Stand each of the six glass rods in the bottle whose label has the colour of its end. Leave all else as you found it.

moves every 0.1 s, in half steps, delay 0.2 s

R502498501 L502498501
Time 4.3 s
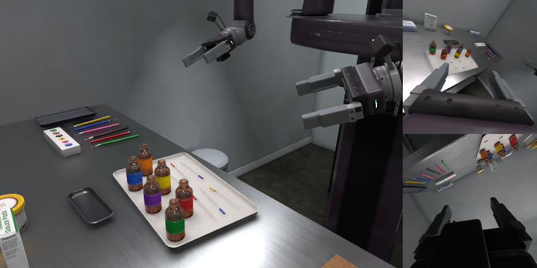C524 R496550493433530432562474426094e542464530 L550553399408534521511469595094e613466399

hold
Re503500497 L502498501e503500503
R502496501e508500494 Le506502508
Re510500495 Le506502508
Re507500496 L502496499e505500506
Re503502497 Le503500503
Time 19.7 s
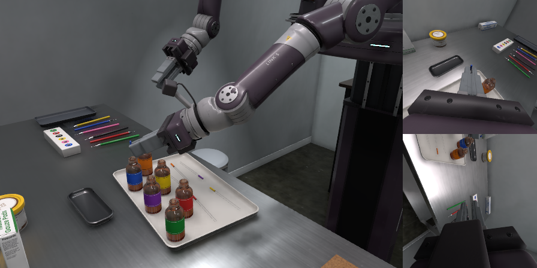C524 R472561466443559443458419458014e526461503 L467581404412547511512500599002e574516415

Le498500499
hold
hold
hold
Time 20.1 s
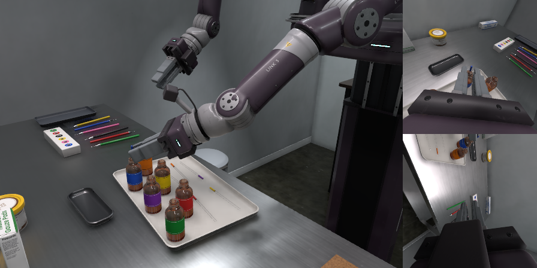C524 R472560466443559443458419458014e526461503 L468582403412546511512500599015e574516414

hold
hold
R502498501492510493500 L512490502509496490497
R502498501484518485500 L524484503520490483500
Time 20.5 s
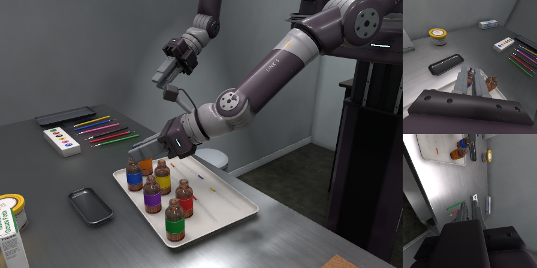C524 R472561466443559443458419458014e526461503 L468582403412546511512500599015e574516414

R503498503481522482500 L529482502526488483500
R503500503481524482500 L526486504528486483500
R504500501479524481500 L524486505530484484500
R502498501479524479500 L524488505532482485500
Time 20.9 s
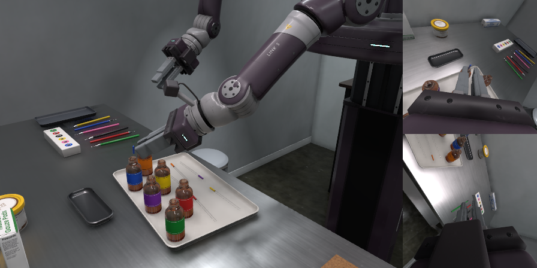C524 R472561466442559444443421477014e525461502 L472579404417555512502482598012e572504413

R501498502479524479500 L524490505532482485500
R504500501479524479500 L524488505530482484500
R504498501479524479500 L523490507530482484500
R504498501479522479500 L521492506529482486500
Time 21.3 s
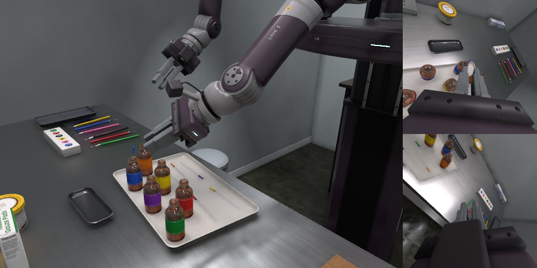C524 R472561467441559445427432505014e524460502 L477577405422561514483458589012e571495413

R502498501479522479500 L521492506529482486500
R502498501479522479500 L520492508530484484500
R504498499479522479500 L519494508530484484500
R502498499479522479500 L519496508529482486500
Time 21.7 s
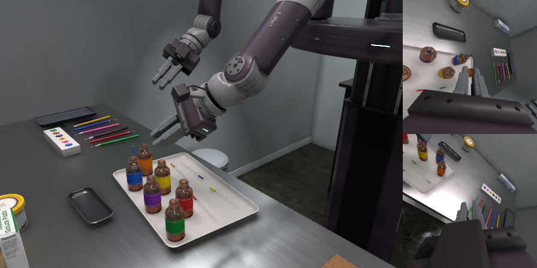C524 R472561467442560445420445525014e524460502 L480576407427566518468444577012e570488412

R502496499479522479500 L519496508529482486500
R502496499477522478500 L519496508530482484500
R502496499477522478500 L519496508530482484500
R502498499477522478500 L519498508530482484500
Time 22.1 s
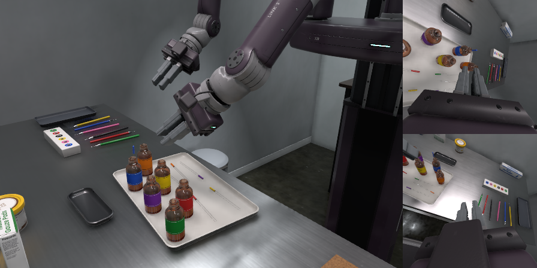C524 R472561467442561445419465546014e523459502 L484575408432569523452433557012e569485411

R502496499477522480500 L519500508528482483500
R502496499477522480500 L517498507528482483500
R505496497479520481500 L517498507528482483500
R505496497477520480500 L517500507528482483500
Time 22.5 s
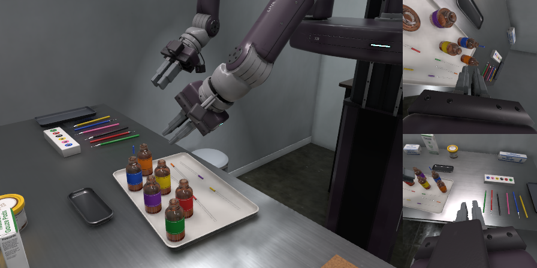C524 R472561466443560444424488564014e522459502 L487575410437572529437431534012e569483409

R503496497477522480500 L515502507528482483500
R503496497477522480500 L515500507529482482500
R503496497477520480500 L515500507527482481500
R501496498480518483500 L515502507527482481500
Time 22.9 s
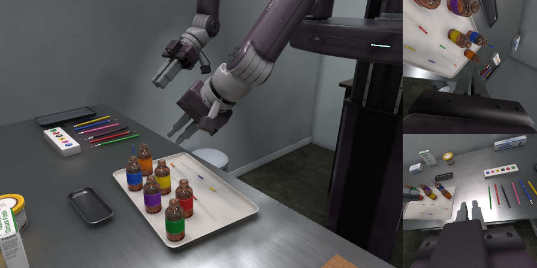C524 R472561466443559443436511576014e521459502 L489576411442573536424435509012e569483408

R502496499488512490500 L515502507527480481500
L515502507525480480500
L513502506525480480500
L513504506525480480500
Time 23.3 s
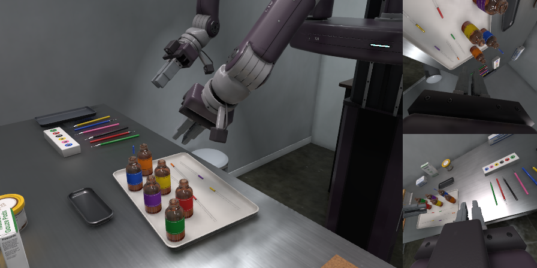C524 R472560465443559443444523580014e521459502 L492576413447574542416448486012e569484407

L515504507523480480500
L515502505523480480500
L515504505522480477500
L515504505522480477500
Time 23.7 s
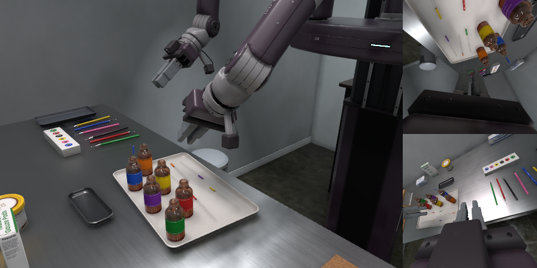C524 R472560465443559443444523580014e521459502 L495578414452574547413469462012e569486406

L515504507520478477500
L519506506518478476500
L527506508516482476500
L531506509513486479500
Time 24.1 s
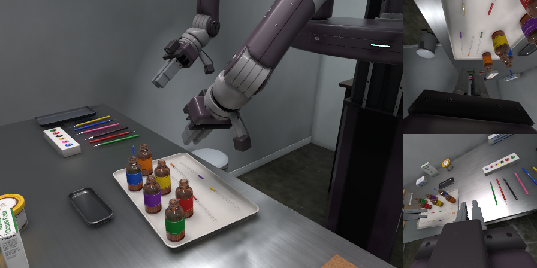C524 R472560465443559443444523580014e521459502 L497579415457575550416488446012e569487405

L521502506508492488500
hold
hold
hold
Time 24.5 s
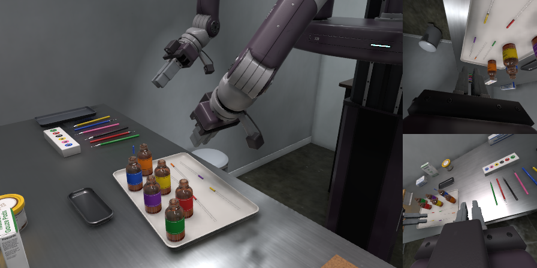C524 R472560465443559443444523580014e521459502 L501580416461576552420500440012e569487405

R502502501 L502502499
R502514501e502520501 L502516499e498520499
R502530499e502536501 L504532501e498536499
R502544499e500548500 L504544501e500548500
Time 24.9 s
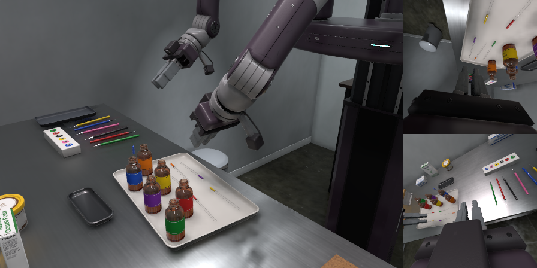C524 R472562466443559443444523579014e521461502 L501582416462576552420500441012e569488405

R502550501e498552499 L502550499e500554500
R504550501e496554499 L502550499e498556499
R504544499e498548499 L502544501e500548500
R504532499e502538499 L504532501e500538500
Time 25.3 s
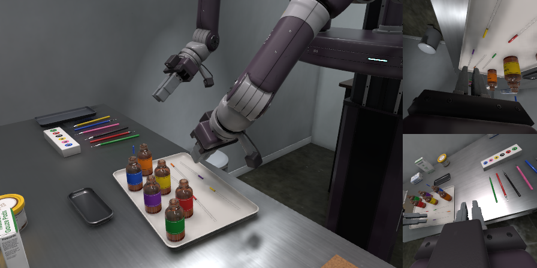C524 R472573466443559443444523580014e520472502 L501593416462576552420500441012e569499405

R502514501e506520500 L504516501e500522500
hold
hold
hold
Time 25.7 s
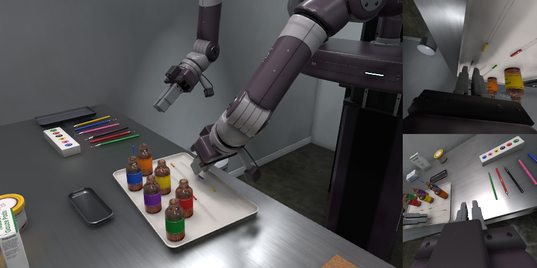C524 R472577466443559443444523580014e521476502 L501598416461576552420500441012e569504405

hold
L501504498500502500500
L501510498
L502512499
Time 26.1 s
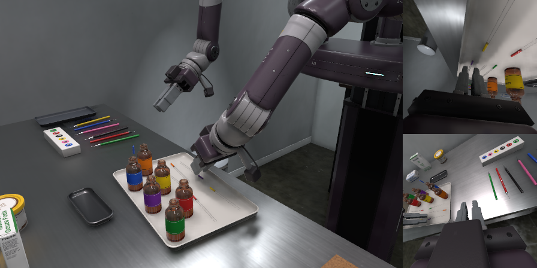C524 R472578466443559443444523580014e521477502 L501598416462576553419500441012e569505405

L502510499
L502506499
hold
hold
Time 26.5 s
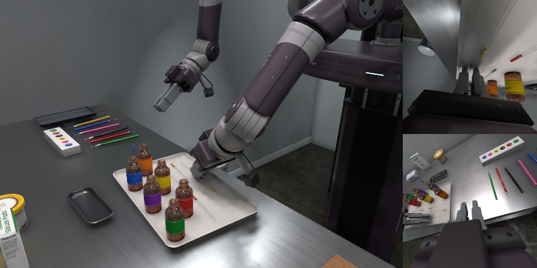C524 R472578466443559443444523580014e521477502 L501601416462576553419500441012e568508405

L502500501500500500487
hold
hold
hold
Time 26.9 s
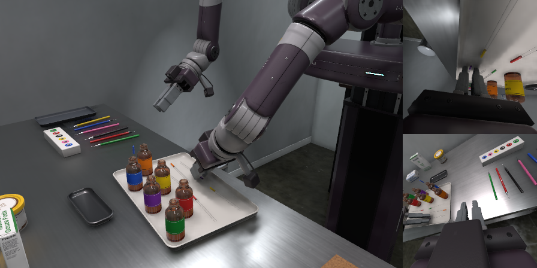C524 R472578466443559443444523580014e521477502 L501601416462576553419500441003e568508405

hold
hold
R504490499492508493500 L501486498493504510500
R504482499484516485500 L500474494484508518500
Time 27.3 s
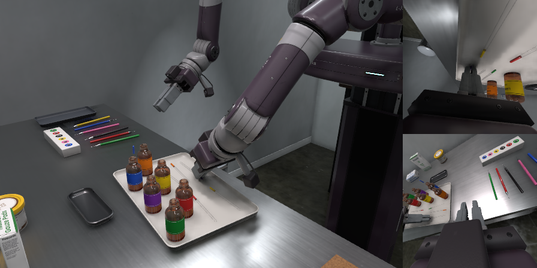C524 R472578466443559443444523580014e521477502 L501601416462576553419500441003e568508405

R504478499481518482500 L499468491477510522500
R502476499481520482500 L497468491472512523500
R504476499479522479500 L495468490471512520500
R502474499479522479500 L495468490469512518500
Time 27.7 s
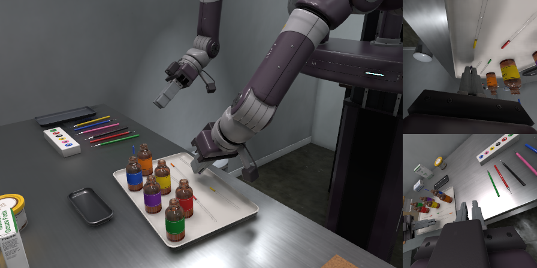C524 R472573465443559443462543582014e522473502 L499594414453577542416476451002e569498406

R502474499479520479500 L493468489469512518500
R502472499479520481500 L493468488468512515500
R502472501479522481500 L491468487466512515500
R502472501479522481500 L491468487467512513500
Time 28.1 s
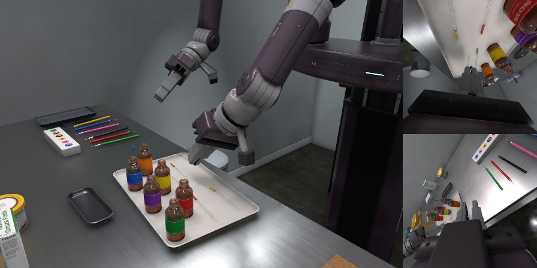C524 R472569465443559442480558579014e525468502 L497588412447579530417457465002e571489410

R502474501479520479500 L490468484467512513500
R502476501481520480500 L491468483467512511500
R501476498481518482500 L491470483466512508500
R501476498482518484500 L489468482464512508500
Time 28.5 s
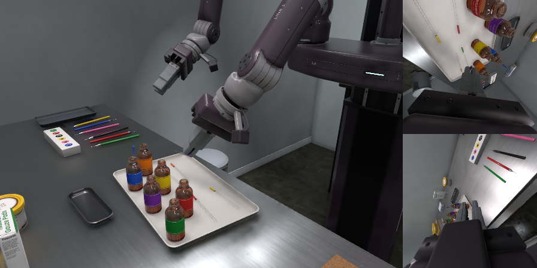C524 R472563466443559443503571570014e527464503 L495582408441579516419443485002e572483413

R502486501490510491500 L487470481465510506500
L487470479463510503500
R502498501500500500500 L487472479463510503500
L486470479464510502500
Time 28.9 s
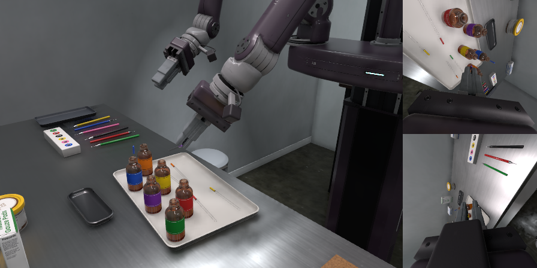C524 R472560465443558442514576563014e528462503 L492576404439579500421439509002e574480417

R504498499 L486472477465510500500
L485474474465510500500
L485474474463508499500
L485476474463506499500
